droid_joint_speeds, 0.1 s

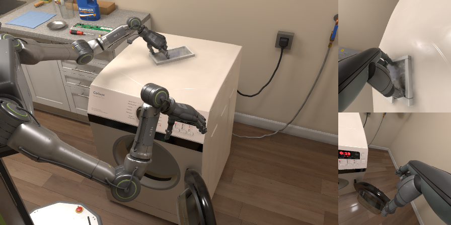R joints 42 26 114 25 -116 21, 673 -295 1098, 0 0 -100, 100 0 0, 114, tips 18 -13 147, 25 124 148, 5 125 149, -15 125 145, -33 123 122. L joints 49 36 58 -128 71 113, 861 468 1008, 35 26 -90, -59 81 1, 59, tips 18 -3 148, 17 -109 149, 7 -52 89, -12 -48 79, -26 -46 71. Torso joints 790. Camera 284 -1181 1967, 27 73 -62, 93 -37 -3

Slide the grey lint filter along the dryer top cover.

[0.00, 0.00, 0.00, 0.00, 0.00, 0.00, 0.00, 0.000, 0.000, 0.000, 0.000, 0.000, 0.000, 0.000, 0.000, 0.000, 0.000, 0.000, 0.000, 0.000, 0.000, 0.000, -0.14, 0.15, 0.15, 0.44, 0.37, -0.40, 0.47, 0.000, 0.000, 0.000, 0.000, 0.000, 0.000, 0.000, 0.000, 0.000, 0.000, 0.000, 0.000, 0.000, 0.000, 0.000, 0.000]
